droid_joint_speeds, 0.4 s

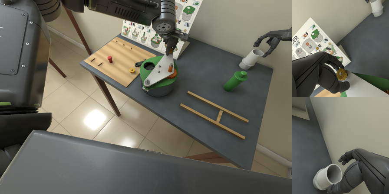R joints 93 45 -99 36 113 -53 -27, 687 -451 110, 0 0 -100, 98 20 0, 63, tips 13 2 104, 20 77 106, 5 77 105, -9 33 55, -18 33 50. L joints 116 15 -121 92 82 -46 63, 575 -19 135, -2 1 -100, -93 35 3, 33, tips 13 -17 104, 20 -62 105, 5 -62 106, -9 -34 53, -18 -32 49. Torso joints 683. Base. Head 10 60. Camera 120 10 486, 49 9 -87, 17 -98 0

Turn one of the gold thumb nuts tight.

[0.00, 0.00, 0.00, 0.00, 0.00, 0.00, 0.00, 0.22, 0.000, 0.000, 0.000, 0.000, 0.000, 0.000, 0.000, 0.000, 0.000, 0.000, 0.000, 0.000, 0.000, 0.000, 0.000, -0.13, -0.56, 0.06, -0.64, 0.38, -1.18, 1.39, 0.74, 0.000, -0.013, 0.000, 0.000, 0.016, 0.000, 0.000, 0.017, 0.000, 0.000, 0.000, 0.005, 0.000, 0.000, 0.000, 0.000, 0.000, 0.000, 0.000, 0.00, 0.00]
